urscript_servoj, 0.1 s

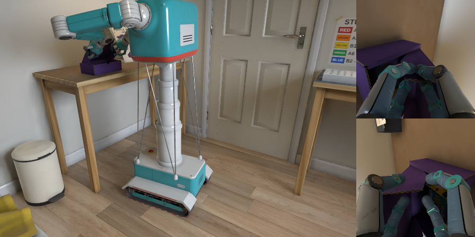R joints 73 33 -82 125 -159 109 155, 455 -110 926, 80 -15 -58, -27 77 -58, 39, tips 0 -29 123, 29 0 123, 0 24 123, -24 0 123. L joints 73 41 -82 122 -161 82 143, 502 87 923, 80 -13 -59, 50 68 53, 2, tips 0 8 123, 9 0 123, 0 -8 123, -9 0 122. Torso joints 425. Base. Camera -653 1260 1133, 39 -84 -38, -91 -42 0
servoj([1.2720, 0.5790, -1.4353, 2.1871, -2.7689, 1.9107, 2.7030]) # right
rq_move(175) # right
set_thumb([0.000, -0.029, 0.123]) # right
set_index([0.029, 0.000, 0.123]) # right
set_middle([0.000, 0.024, 0.123]) # right
set_ring([-0.024, 0.000, 0.123]) # right
servoj([1.2690, 0.7236, -1.4257, 2.1211, -2.8101, 1.4317, 2.4925]) # left
rq_move(251) # left
set_thumb([0.000, 0.008, 0.123]) # left
set_index([0.009, 0.000, 0.123]) # left
set_middle([0.000, -0.008, 0.123]) # left
set_ring([-0.009, 0.000, 0.122]) # left
set_torso([0.425])
set_base([0.000, 0.000, 0.0000])

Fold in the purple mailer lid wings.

servoj([1.2631, 0.6394, -1.3735, 2.2823, -2.6756, 1.8966, 2.7067]) # right
rq_move(119) # right
set_thumb([0.000, -0.040, 0.123]) # right
set_index([0.042, 0.000, 0.123]) # right
set_middle([0.000, 0.040, 0.123]) # right
set_ring([-0.040, 0.000, 0.124]) # right
servoj([1.2682, 0.7188, -1.4280, 2.1139, -2.8087, 1.4294, 2.4910]) # left
rq_move(255) # left
set_thumb([0.000, -0.002, 0.117]) # left
set_index([-0.003, 0.002, 0.117]) # left
set_middle([-0.001, 0.005, 0.115]) # left
set_ring([0.001, 0.001, 0.116]) # left
set_torso([0.426])
